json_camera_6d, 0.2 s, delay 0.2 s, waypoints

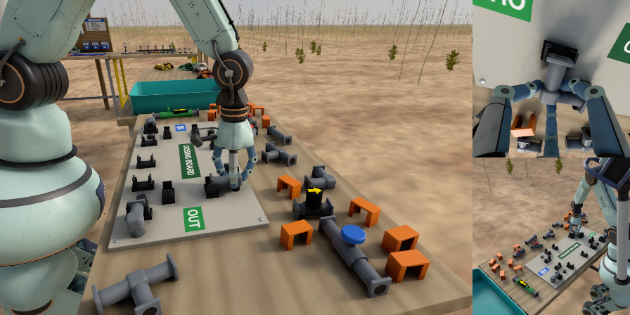R -5 49 667, 0 90 44, 4 -44 90, 30, tips 0 -24 146, 20 11 146, -19 12 146. Base. Camera 1197, -1 -90 -43
{"arm": {"position": [-0.005, 0.049, 0.667], "rotation": [-0.999, -0.016, 0.034, 0.037, -0.437, 0.899], "gripper": 0.030, "thumb": [0.000, -0.024, 0.146], "index": [0.020, 0.011, 0.146], "middle": [-0.019, 0.012, 0.146]}, "base": [0.000, 0.000, 0.000]}

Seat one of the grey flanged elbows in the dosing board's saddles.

{"arm": {"position": [-0.005, 0.049, 0.668], "rotation": [-0.999, -0.018, 0.031, 0.036, -0.440, 0.897], "gripper": 0.016, "thumb": [0.000, -0.020, 0.144], "index": [0.013, 0.007, 0.143], "middle": [-0.013, 0.009, 0.144]}, "base": [0.000, 0.000, 0.000]}
